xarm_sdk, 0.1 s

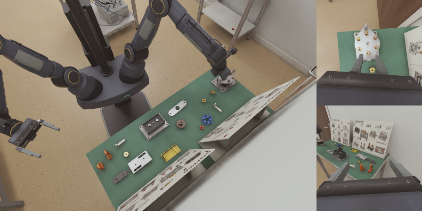R 406 -313 213, 68 71 -20, 73 -67 11, 110. L 383 576 108, 1 43 -90, 100 4 3, 33. Base. Camera 777 53 890, -43 15 -89, 41 91 -4
right.set_servo_cartesian([406.2, -312.9, 213.0, 151.4, -77.0, 75.4])
right.set_gripper_position(850)
left.set_servo_cartesian([382.6, 576.1, 107.7, 178.0, -25.7, 92.9])
left.set_gripper_position(252)
base.move(0.0, 0.0, 0.0)

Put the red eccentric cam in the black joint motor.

right.set_servo_cartesian([406.4, -312.7, 213.1, 151.3, -77.0, 75.5])
left.set_servo_cartesian([385.1, 565.7, 108.6, 177.1, -29.5, 84.3])
base.move(0.0, 0.1, 0.0)
